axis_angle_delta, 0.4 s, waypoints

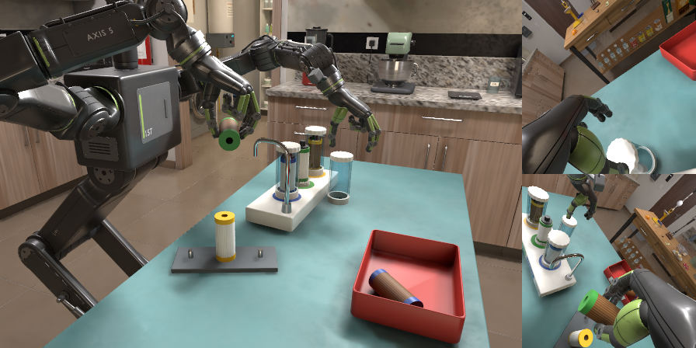R 424 -272 252, -1 0 -100, 92 39 -1, 32, tips 16 21 125, 24 67 126, 6 68 125, -10 43 56, -22 42 51. L 625 29 162, -2 -1 -100, -100 2 2, 74, tips 15 -2 124, 24 -91 125, 7 -91 125, -10 -40 66, -21 -39 59. Base. Camera 684 -932 432, -27 90 -35, 96 29 1

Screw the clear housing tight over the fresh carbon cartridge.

right position: 0.0 0.1 0.0; gripper: 1.7; thumb: 0.2 1.7 -0.3; index: -0.1 -1.0 -0.2; middle: 0.0 -0.6 -0.3; ring: 0.0 0.0 0.0; little: 0.0 0.0 0.0
left position: 0.3 0.0 -1.0; rotation: 0.11 -0.29 0.95 1.6; gripper: 7.4; thumb: 0.0 0.0 0.0; index: 0.0 0.0 0.0; middle: 0.0 0.0 -0.1; ring: 0.0 0.0 0.0; little: 0.0 0.0 0.0
base: 0.0 0.0 0.0
